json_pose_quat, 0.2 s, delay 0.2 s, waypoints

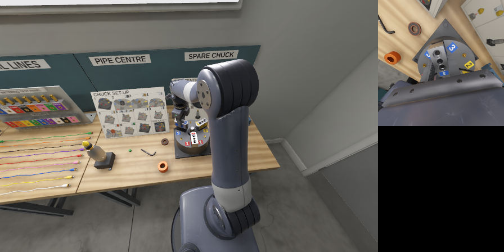R 503 147 157, -1 0 -100, 89 -47 -1, 33. Base. Head -5 50. Camera 18 147 699, 64 -6 -77, -9 -100 0
{"arm": {"position": [0.503, 0.147, 0.157], "rotation": [0.002, -0.856, -0.517, 0.003], "gripper": 0.033}, "base": [0.000, 0.000, 0.000], "head": [-0.088, 0.874]}

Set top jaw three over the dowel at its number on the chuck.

{"arm": {"position": [0.503, 0.148, 0.154], "gripper": 0.000}, "head": [-0.097, 0.868]}
